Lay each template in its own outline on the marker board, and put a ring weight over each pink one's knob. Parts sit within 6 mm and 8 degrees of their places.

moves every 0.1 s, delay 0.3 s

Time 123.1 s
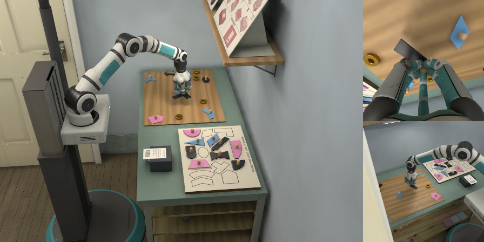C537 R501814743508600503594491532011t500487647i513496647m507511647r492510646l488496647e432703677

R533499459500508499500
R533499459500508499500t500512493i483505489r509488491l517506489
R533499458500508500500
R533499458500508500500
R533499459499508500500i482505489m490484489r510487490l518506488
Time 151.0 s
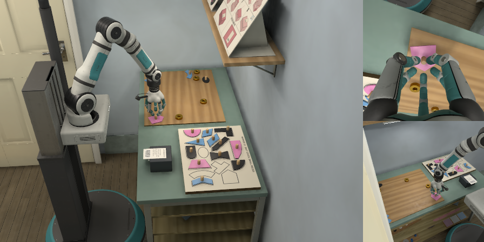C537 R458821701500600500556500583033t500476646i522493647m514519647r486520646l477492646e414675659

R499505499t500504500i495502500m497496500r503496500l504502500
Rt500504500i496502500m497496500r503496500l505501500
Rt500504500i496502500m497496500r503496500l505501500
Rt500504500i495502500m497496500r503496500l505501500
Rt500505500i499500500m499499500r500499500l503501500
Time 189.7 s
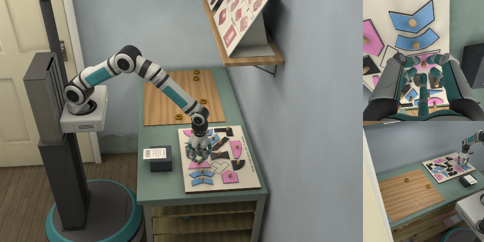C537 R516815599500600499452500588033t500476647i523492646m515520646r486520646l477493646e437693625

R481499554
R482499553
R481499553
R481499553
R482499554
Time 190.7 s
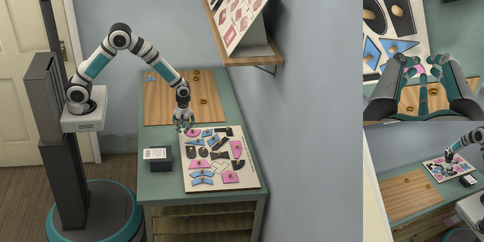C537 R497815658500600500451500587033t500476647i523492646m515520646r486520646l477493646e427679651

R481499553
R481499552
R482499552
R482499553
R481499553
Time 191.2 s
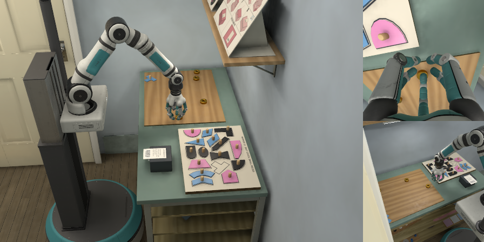C537 R487815687500600500451500587033t500476647i523492646m515520646r486520646l477493646e422677664

R481499552
R482499553
R482500553
R482499553
R481499552
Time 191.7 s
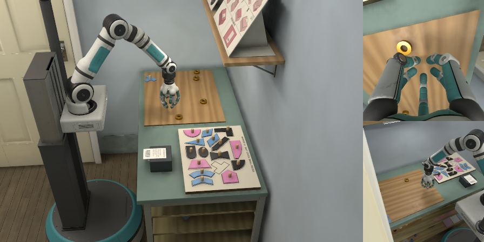C537 R478815716500600500451500587033t500476647i523492646m515520646r486520646l477493646e418679677

R481498552502500501500
R481499552
R482499553501500500500
R482499553
R482499552
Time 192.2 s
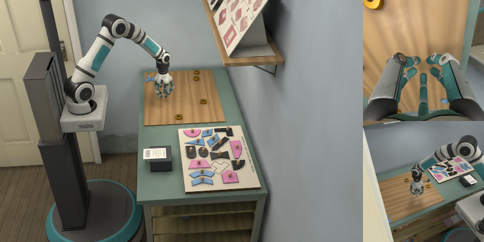C537 R468815745499600500451499587033t500476647i523492646m515520646r486520646l477493646e414684691

R482499552
R481499553
R481499553
R481499553
R482499553
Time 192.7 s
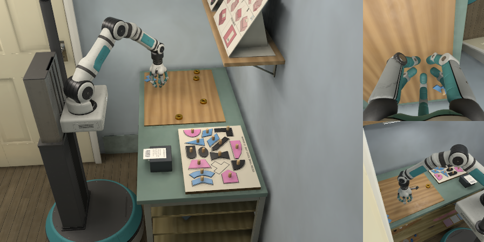C537 R458815774499600500451499587033t500476647i523492646m515520646r486520646l477493646e411694705

R482499552
R483499547
R486499540
R489500530
R492502521
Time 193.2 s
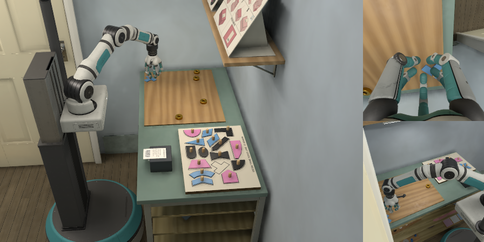C537 R449815803499600500451499587033t500476647i523492646m515520646r486520646l477493646e407711719

R495501512
R498500504
hold
hold
hold
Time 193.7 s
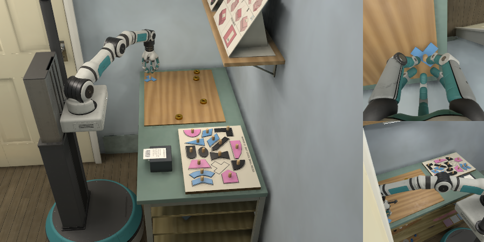C537 R444816818499600500451499587033t500476647i523492646m515520646r486520646l477493646e405730726

hold
R499498497
hold
R499498497
hold
R499499498
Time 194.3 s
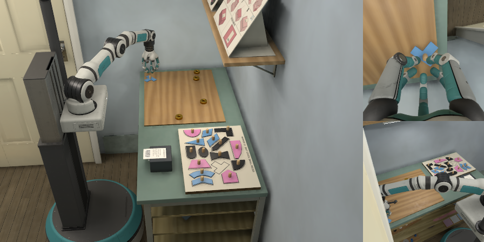C537 R444816818499600501451499587033t500476647i523492646m515520646r486520646l477493646e405730726

hold
R498505498
R496514498501500500500t500501500
R496521498t500504500i497502500m498498500r502497500l503501500
R497523499t500505500i496502500m498497500l504501500
R498520499t500505500i496502500m498497500r503497500l504501500
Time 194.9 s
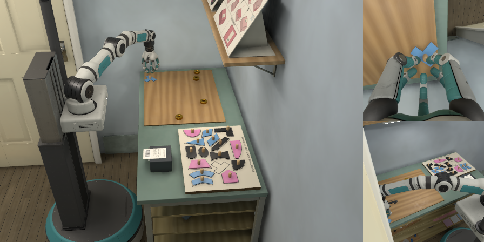C537 R443817818499600501451499587033t500476647i523492646m515520646r486520646l477493646e405729726

R499513499t500505500i495501500m498497500r503496500l505501500
R499505498t500505500i495501500m497497500l504501500
R499501498t500505500i495501500m497497500r503496500l505501500
Rt500505500i495502500m497496500r503496500l505502500
Rt500505500i495502500m498496500r503496500l505502500
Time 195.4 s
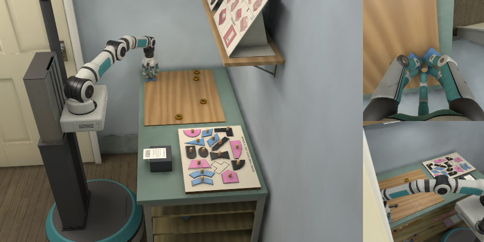C537 R443828818499600501451498587024t500482647i519494647m512517646r488517646l481494646e405735727

Rt500505500i495502500m498496500r503496500l505502500
Rt500500499i500500499m501500500r500500499l505502500
Rt500505497i494502497m497495497r503495497l505501497
Rt500516490i479507486m487482487r513482486l519506486
R499498499t500523485i470510477m481475478r518475478l527509477
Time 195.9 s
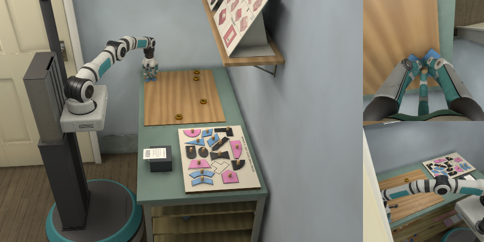C537 R443829818499600502451498587014t500488648i514495648m510514647r491513648l487496647e405735727

Rt500518489i475508483m485479484r515479484l523507484
R499497498t500515491i478507486m487482486r513482486l519506487
R499491498t500514492i480507487m488483488r512484488l517505489
R499482498t500513492i481506488m488484488
R501474493500501500500t500513493i482506488m489485489r512485489l516504490
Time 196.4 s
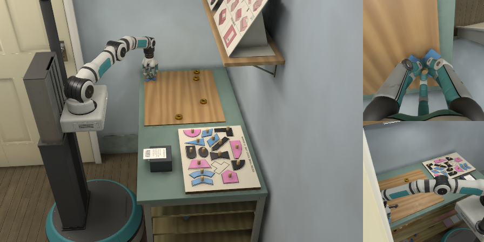C537 R443829818499600502451498587011t500490646i512496646m509512646r492511646l489497646e405735727

R505472485500503500500t500512493i482506489r511486490l515504490
R510475476500506500500i483506489m489486490
R514481467500508500500
R518488458500509500500
R521494450499510500500t500513493i482506489m489485489r512486489l516505490
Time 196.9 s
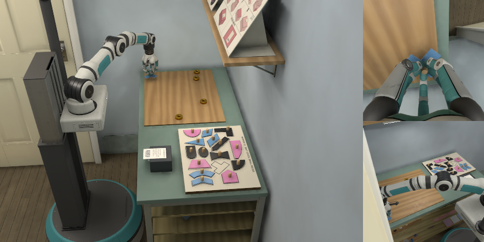C537 R444820816499600502453498588011t500489647i512496647m509513646r492511646l489497646e405725725

R523498446499510500500t500513492i481506488m488484488r513485488l517505489
R524499445500510500500
R524499445500510500500
R523499445499510500500
R523499445499510500500
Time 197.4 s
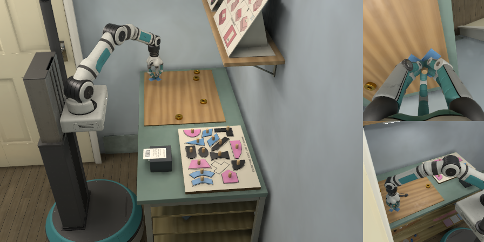C537 R454815793499600502468498595011t500489647i512496647m509513647r492511646l489497646e409704713

R524498445499510500500
R524498445499510500500
R524499445500510500500
R523499445500510500500
R524498445499511500500
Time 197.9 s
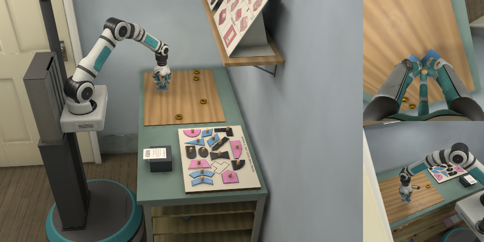C537 R467815764499600502487498599011t500489646i512496647m509513646r492512646l489497646e415691699

R524499445499511500500
R524499445499510499500
R523499445500510499500
R523499445500510500500
R524499445499510500500
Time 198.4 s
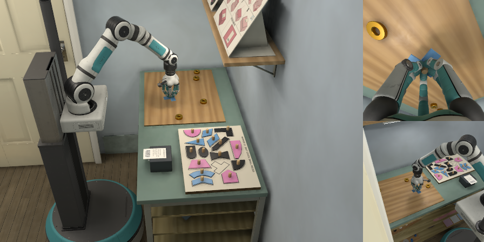C537 R481815734499600502507498600011t500489646i512496647m509513646r492512646l489497646e420685685

R524498446499510500500
R524498446500510499500
R524499445500510499500
R524499445499510500500
R523499445499510500500
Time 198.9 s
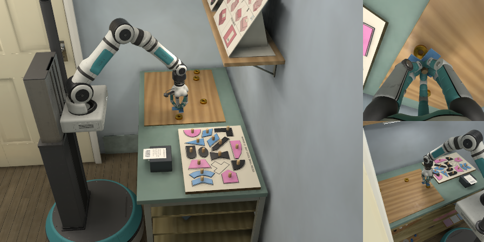C537 R494815705500600501525499597011t500489646i512496647m509513646r492511646l489497646e426683672

R523499445500510500500
R523499445500510500500t500513493i482507488r513486489l516504490
R524499445499510499500
R524499446499510499500
R524499445500510500500
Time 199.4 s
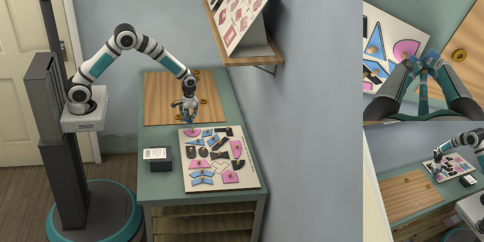C537 R507815676500600502543498590011t500489646i512496647m509513646r492512646l489497646e432685659

R524499445500510500500
R524499445499511499500
R523499446499511499500
R523499445500510500500
R524499445500510500500
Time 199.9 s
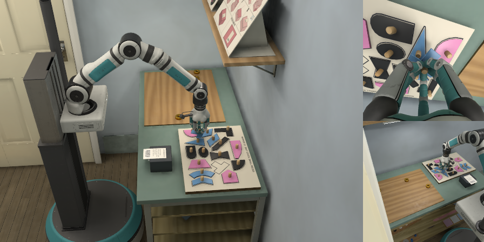C537 R521815647500600502559499581011t500489647i512496647m509513647r492512647l489497646e439691646

R524499445500510499500
R523499446499510499500
R521499451499510499500
R518500459500509500500
R513499469500508500500
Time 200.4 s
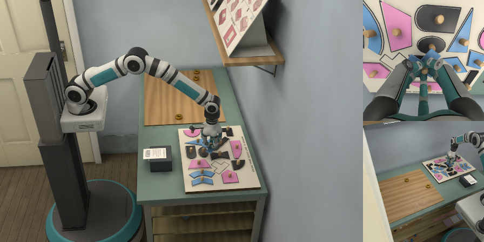C537 R534814617501600502573498568011t500489647i512496647m509513647r492512647l489497646e446702632

R509499478499506499500
R505499487499503499500
R501499495
hold
hold
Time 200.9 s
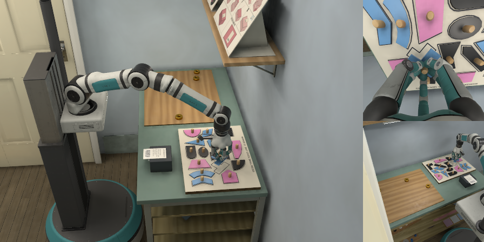C537 R543815597501600501583499556011t500489647i512496647m509513647r492512647l489497646e450717623

Rr514487489
hold
R499499501
R499499502
hold
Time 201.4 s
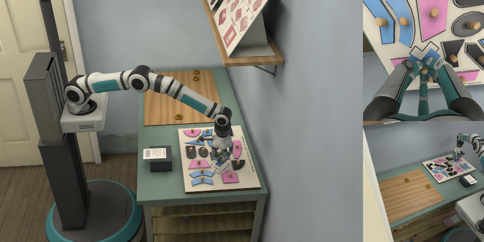C537 R544815596501600501583499555011t500489647i512496647m509513647r492512647l489497646e450718622

hold
hold
R499505501
R499511501
R500518501500501500500
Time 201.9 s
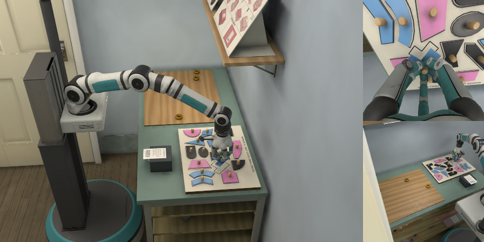C537 R544815596501600501583499555011t500489647i512496647m509513647r492512647l489497646e451718623

R500522501
R499520501
R499514501t500510494i486506491m490488491r511490492l512503493
R499508501t500503499i495502498m496496498r504496498l504501498
R499505500t500499500i501500500m501500500r500501500l499500500
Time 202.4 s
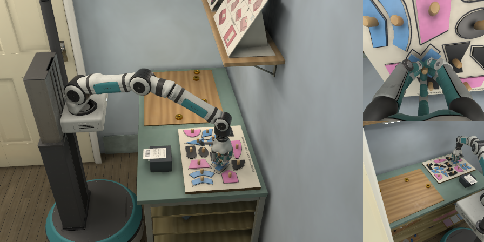C537 R544823597501600501584499554011t500489647i512496647m509513647r492512647l489497646e452722623

hold
Rt500499499m500500499r500501499
Ri500500499m500501499r500501499l499500499
Rt500497500i502499500m501502500r498502500l497499500
Rt500491500i506498500m504506500r496505500l493497500
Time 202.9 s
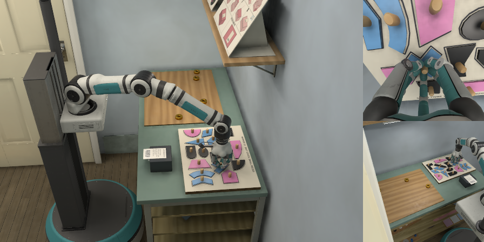C537 R544827597501600501584499554015t500488647i514496647m510514647r491513647l487496646e453725622

Rt500489500i510497500m506508500r494508500l490496501
Rt500491500i508497500m505506500r495506500
Ri505498500m502503500r497503500
Rm499500500
R499494500m499498500r500499500
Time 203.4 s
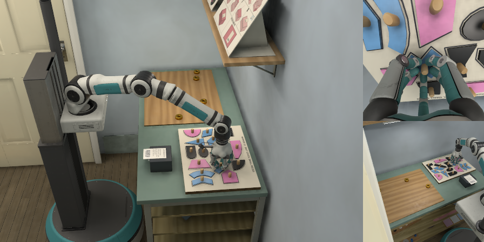C537 R544827597501600501584499554030t500478647i521493647m514520647r487519646l480494646e453725622

R499486500
R499479500
R499476501
R499478505500501500500
R498482512
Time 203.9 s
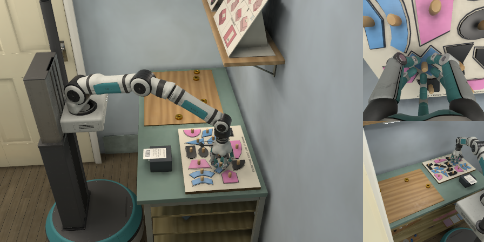C537 R544824597501600501584499554034t500475647i524492647m515520647r485520646l477492647e452723622

R497489522t500497500i503499500m502503500r498503500l497499500
R496494532t500493500i506498500m504506500r496506500l494498500
R495498541501501500500t500490500i509497500m505508500r495508500l491497500
R495499550501501499500t500490500i510497500m506509500r494509500l490497500
R494499556500501499500
